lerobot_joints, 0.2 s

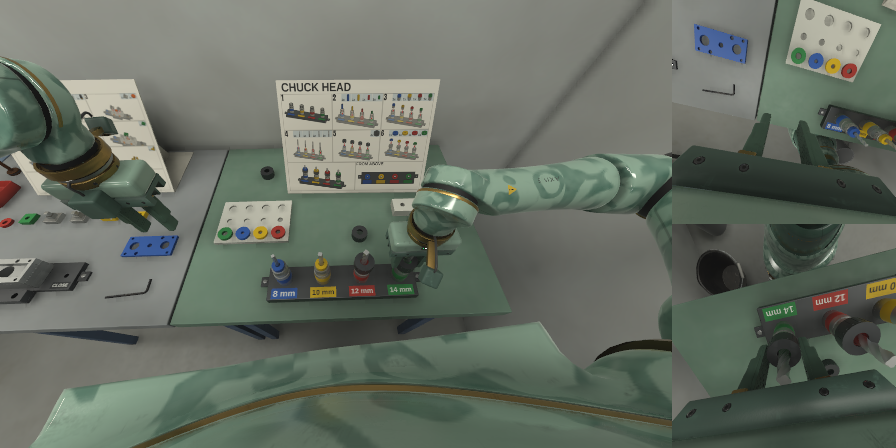R joints 77 51 -92 139 -143 107 59, 294 -180 104, 0 0 -100, 8 100 0, 40. L joints 86 65 -73 127 134 -122 100, 372 275 217, 0 0 -100, -6 -100 0, 37. Torso joints 378. Base. Camera 122 -9 542, 54 -7 -84, -12 -99 0
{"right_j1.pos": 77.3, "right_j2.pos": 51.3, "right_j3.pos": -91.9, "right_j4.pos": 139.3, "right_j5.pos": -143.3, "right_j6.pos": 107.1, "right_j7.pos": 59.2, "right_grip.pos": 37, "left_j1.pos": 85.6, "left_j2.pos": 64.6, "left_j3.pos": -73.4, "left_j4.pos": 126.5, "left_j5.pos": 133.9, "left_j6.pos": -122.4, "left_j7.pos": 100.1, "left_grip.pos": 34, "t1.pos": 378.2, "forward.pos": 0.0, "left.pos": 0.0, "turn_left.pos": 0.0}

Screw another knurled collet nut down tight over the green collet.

{"right_j1.pos": 72.5, "right_j2.pos": 51.3, "right_j3.pos": -86.6, "right_j4.pos": 139.2, "right_j5.pos": -146.2, "right_j6.pos": 111.4, "right_j7.pos": 81.9, "right_grip.pos": 29, "left_j1.pos": 85.5, "left_j2.pos": 64.6, "left_j3.pos": -73.4, "left_j4.pos": 126.5, "left_j5.pos": 133.8, "left_j6.pos": -122.4, "left_j7.pos": 100.2, "left_grip.pos": 34, "t1.pos": 378.4, "forward.pos": 0.0, "left.pos": 0.0, "turn_left.pos": 0.0}
